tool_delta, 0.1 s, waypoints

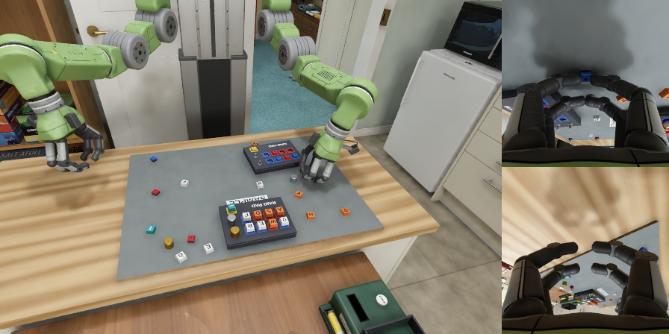R -381 450 546, 24 97 -6, 27 -1 96, 17, tips 18 -17 130, 18 17 130, -18 16 131, -18 -16 130. L 185 525 623, -31 95 -1, 3 0 -100, 10, tips 18 13 131, 18 -13 131, -18 -7 131, -18 7 131. Base. Camera 546, 3 63 78, 100 -4 0

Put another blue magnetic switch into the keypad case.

R500501501500500500501t500500500i500500500m500500500r500500500 L499500500500500502490t500498500i500503499m500503499r500498499 B500500500
